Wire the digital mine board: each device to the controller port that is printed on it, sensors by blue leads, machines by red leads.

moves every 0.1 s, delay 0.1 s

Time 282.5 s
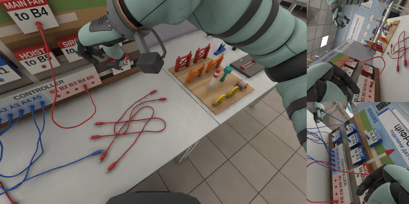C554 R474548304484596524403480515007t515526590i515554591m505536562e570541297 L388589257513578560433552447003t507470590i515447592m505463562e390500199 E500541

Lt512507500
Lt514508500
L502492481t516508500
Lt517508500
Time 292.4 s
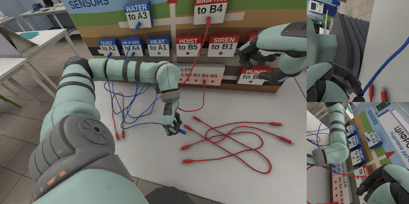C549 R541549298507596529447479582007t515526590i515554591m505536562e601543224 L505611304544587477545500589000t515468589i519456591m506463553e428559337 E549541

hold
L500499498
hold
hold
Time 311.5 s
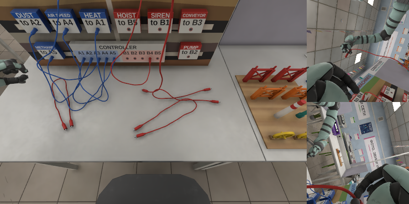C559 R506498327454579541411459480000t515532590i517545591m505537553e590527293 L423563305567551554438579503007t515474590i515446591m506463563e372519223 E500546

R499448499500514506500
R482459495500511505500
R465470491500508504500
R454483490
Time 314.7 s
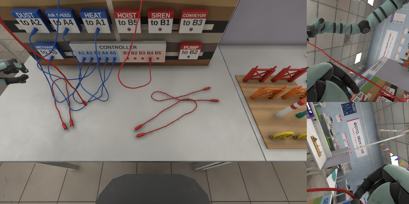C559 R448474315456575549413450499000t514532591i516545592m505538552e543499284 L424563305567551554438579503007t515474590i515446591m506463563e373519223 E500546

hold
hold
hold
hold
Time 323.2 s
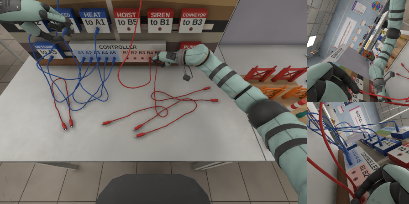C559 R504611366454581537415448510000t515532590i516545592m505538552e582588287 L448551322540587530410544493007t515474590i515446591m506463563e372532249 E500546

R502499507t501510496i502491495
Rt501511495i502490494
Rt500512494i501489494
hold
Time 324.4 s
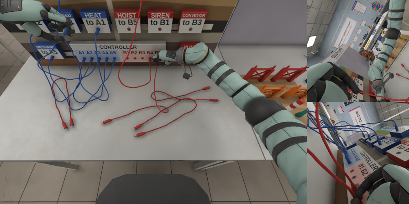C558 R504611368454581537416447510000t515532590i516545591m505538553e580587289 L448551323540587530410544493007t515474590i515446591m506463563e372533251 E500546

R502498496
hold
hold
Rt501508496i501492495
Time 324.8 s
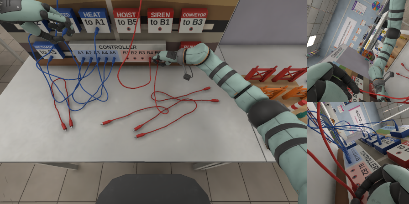C559 R504611366455581537415448511000t515532590i516545592m505538553e582587287 L448551322540587530410544493007t515474590i515446591m506463563e372532248 E500546

Rt501505498i501495497m500500499
Rt501506497i501494496
Rt501505498i500495497m500499501
Rt501501499i500500498m500499504
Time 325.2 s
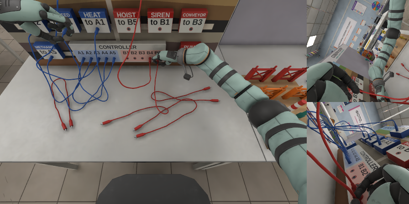C559 R504611366455581537415448511000t514532590i517545592m505538552e582587287 L448551322540587530410544493007t515474590i515446591m506463563e372532248 E500546

Rt500495500i499506499m500500506
Rt501494500i499508500m500499508
Rt500494500i498507500
Rt500497500i499503500
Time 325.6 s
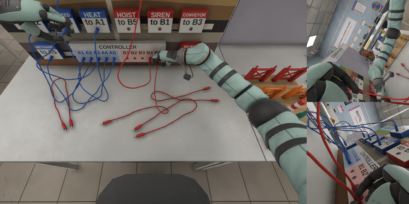C559 R504611366455581537415448511004t515527590i516552592m505537560e582587287 L448551322540587530410544493007t515474590i515446591m506463563e372532249 E500546

hold
Rm500500501
R504492492500499500500
R511480481500497499500
R518470470501491497500
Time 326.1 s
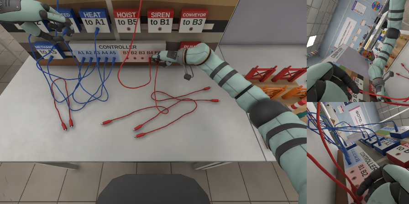C559 R506609364454581537415448510007t514525590i515553591m505536562e587586286 L448551322540587530410544493007t515474590i515446591m506463563e372532248 E500546

R522465461502483495500
R522464457503476493500
R521467457504471492500
R519470460505469491500
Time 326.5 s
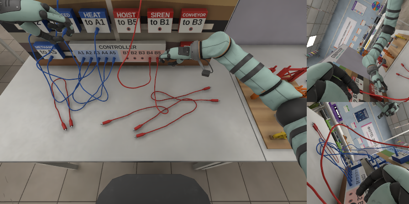C559 R513596349453583530412455488007t514525590i515553591m505536562e598579284 L448551322540587530410544493007t515474590i515446591m506463563e371532249 E500546

R517474462506468492500
R515477464507468493500
R515478465508468494500
R515480466508468495500
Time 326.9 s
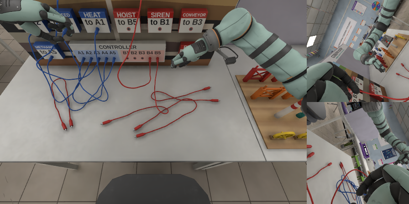C559 R521585332453587516423469445007t514525590i515553591m505536562e603566285 L448551322540587530410544493007t515474590i515446591m506463563e372532249 E500546

R513482467509468496500
R513484468510468497500
R513486468510469498500
R513489468509469500500
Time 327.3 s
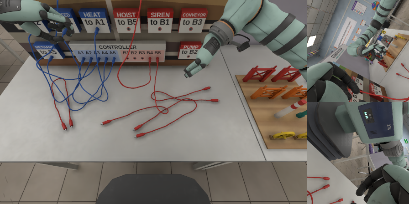C559 R528577316453588506461486409007t514525590i515553591m505536562e605554286 L448551322540587530410544493007t515474590i515446591m506463563e372532249 E500546

R513495469509468501500
R511505473508472501500
R509517480506480502500
R505518488503488502500
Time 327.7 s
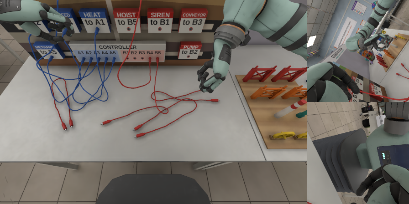C559 R532576305451587498499497400007t514525590i515553591m505536562e607550285 L448551322540587530410544493007t515474590i515446591m506463563e372532249 E500546

R503509494501495500500
R501501498
hold
hold
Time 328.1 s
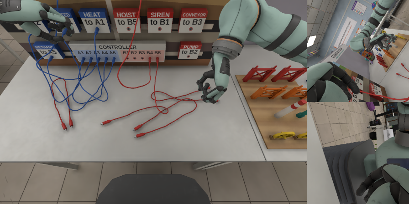C559 R534582302450587495510500400007t514525590i515553591m505536562e607551284 L448551322540587530410544493007t515474590i515446591m506463563e372532249 E500546

B500503503
B500514512
B500528525
B499541536
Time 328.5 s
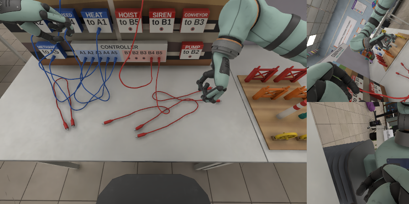C559 R533582302450586495510500400007t514525590i515553591m505536562e605551284 L448551322539587530410543493007t515474590i515446591m506463563e369532249 E500546

B499550544
B498556548
B498558550
B498555548
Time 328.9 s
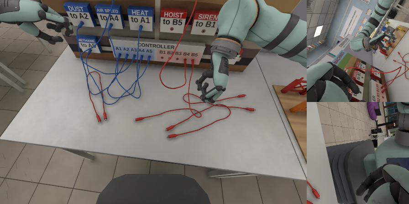C559 R533581302451587495510500400007t514525590i515553591m505536562e607551284 L448551322540587530410544493007t515474590i515446591m506463563e372532248 E500546

B499547542
B499536532
B499524521
hold
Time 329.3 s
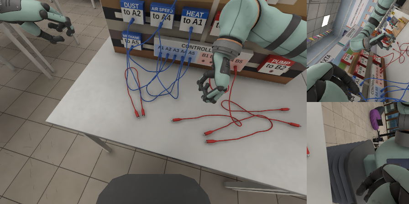C559 R535581302451587495510500400007t514525590i515553591m505536562e610551284 L449551322540586530411544493007t515474590i515446591m506463563e374532249 E500546

hold
hold
hold
hold
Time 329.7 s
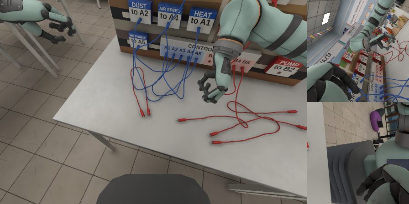C559 R534582302450587495510500400007t514525590i515553591m505536562e607551284 L449551322539587530410543493007t515474590i515446591m506463563e371532249 E500546

hold
hold
hold
hold
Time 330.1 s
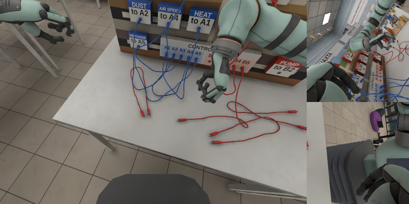C559 R534581302451587495510500400007t514525590i515553591m505536562e608551284 L448551322540587530410544493007t515474590i515446591m506463563e372532249 E500546

R501512499
R499526499500499500500
R499538499
R500545499
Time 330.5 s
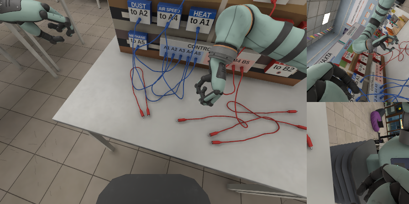C559 R533590302450587495511500401007t514525590i515553591m505536562e607556284 L448551322540587530410544493007t515474590i515446591m506463563e372532249 E500546

R500545499
R500541499
R501532499
R501523499
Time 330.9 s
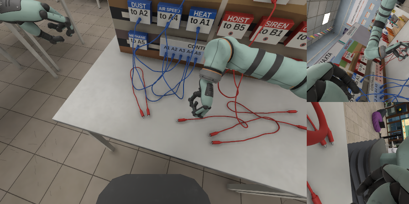C559 R533608302450587494511500401007t514525590i515553591m505536562e606563284 L448551322540587530410543493007t515474590i515446591m506463563e372532249 E500546

R500511498
hold
hold
hold
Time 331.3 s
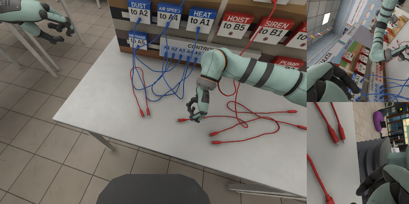C559 R533614302450587495511500401007t514525590i515553591m505536562e606566283 L448551322540587530410544493007t515474590i515446591m506463563e372532249 E500546

hold
R500512500500499500500
R500525500
R500525499
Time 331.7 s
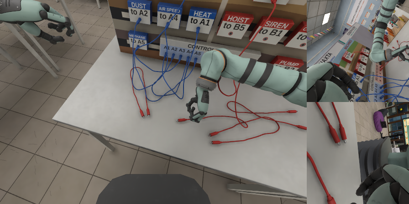C559 R533618302451587494512500401007t514525590i515553591m505536562e605568283 L448551322540587530410544493007t515474590i515446591m506463563e372532249 E500546

R501520499
R501516499
R500512499
R500506499
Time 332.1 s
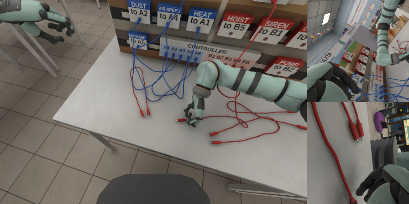C559 R533627302451587494512500401007t514525590i515553591m505536562e604571283 L448551322540587530410544493007t515474590i515446591m506463563e372532249 E500546

hold
Rt500502501i500498501
Rt500504501i500496501
hold
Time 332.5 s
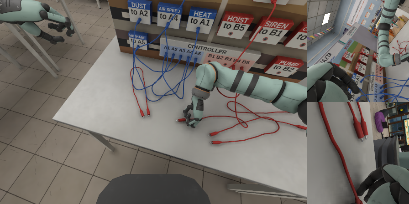C559 R533628302451587494512500401007t514526590i515553591m505536562e603572283 L448551322540587530410544493007t515474590i515446591m506463563e372532249 E500546

Ri501495500
Rt501503500i501495500
hold
Rt501503500i500496501
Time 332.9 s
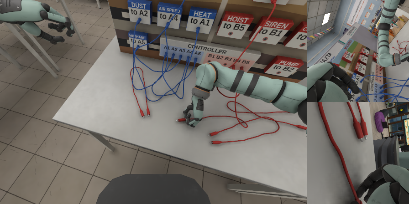C559 R533628302451587494512500401001t514529591i516549591m505536562e603572283 L448551323540587530410544493007t515474590i515446591m506463563e372532249 E500546

Rt500503500i500496501
Rt501499499i499500500
Rt501505497i501496498m500500499
Rt502509495i502491495m500500497
